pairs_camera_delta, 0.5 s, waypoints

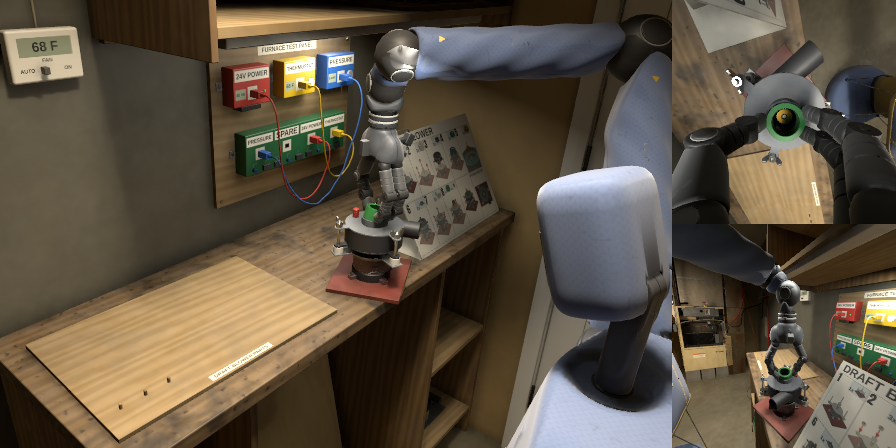R 86 -37 1224, -4 91 42, 52 38 -76, 41, tips 0 -32 176, 15 32 178, -15 31 178. Base. Camera 654, 4 -91 -42

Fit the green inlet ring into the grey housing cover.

position x=-1 y=-12 z=-6 rotation rx=+0.6 ry=-1.7 rz=-1.0 grip=-15 thumb thumb_x=+0 thumb_y=+9 thumb_z=-2 index index_x=+0 index_y=-8 index_z=-2 middle middle_x=+0 middle_y=-6 middle_z=-1 | base forward=+0 left=+0 turn_left=+0.0
